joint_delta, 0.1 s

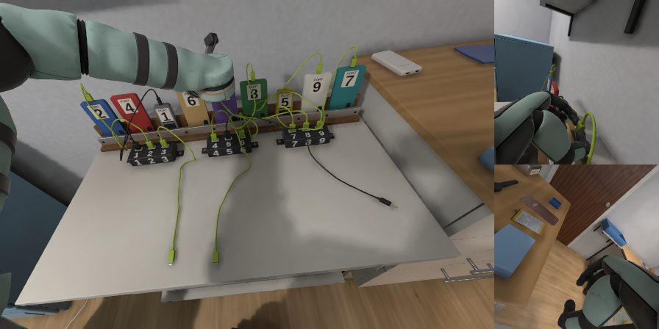R joints 157 83 -124 122 -132 138 -89, 445 -327 215, 0 0 -100, -1 -100 0, 15, tips 14 20 91, 14 59 92, 6 36 62. L joints 130 58 -124 92 -157 110 -24, 689 344 175, 80 30 -52, 34 -94 -2, 2, tips 15 -28 90, 17 -48 91, 5 -38 52. Torso joints 120. Base. Head 16 33. Camera 234 24 436, 60 23 -76, 26 -96 -8

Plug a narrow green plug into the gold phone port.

R499498500497501499500501t501500500i500500500m500500500 L493495502494501497503498t502483491i502516489m500500500 B500500500 E500500
